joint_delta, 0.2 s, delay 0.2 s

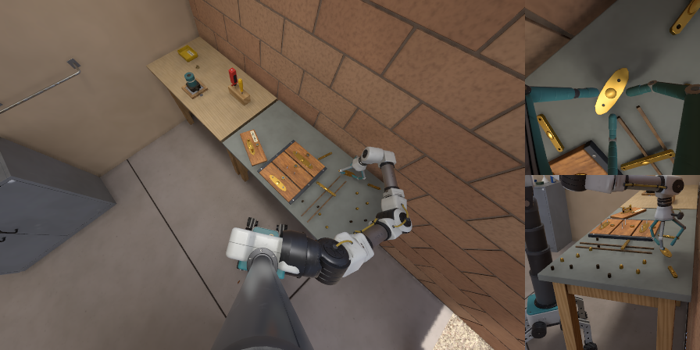R joints 51 55 -55 61 -110 78 10, 586 -469 13, 5 -1 -100, -99 15 -5, 53, tips 0 -33 174, 29 16 174, -28 17 174. Torso joints 465. Base. Camera 33 0 1124, 35 8 -93, 21 -98 -1

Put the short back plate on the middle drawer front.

R487493498488499482501500t500500500i500500500m500500500 B500500500
